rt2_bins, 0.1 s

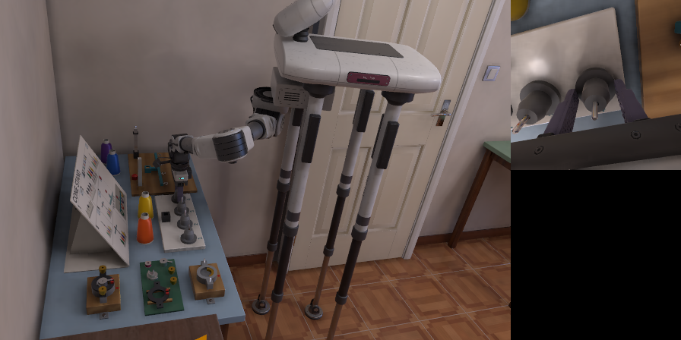R 553 50 41, 0 1 -100, 25 -97 -1, 50. Base. Camera 409 1511 998, -8 -87 -49, -99 3 11

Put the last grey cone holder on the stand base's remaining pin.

0 128 128 128 128 128 128 126 128 128 128
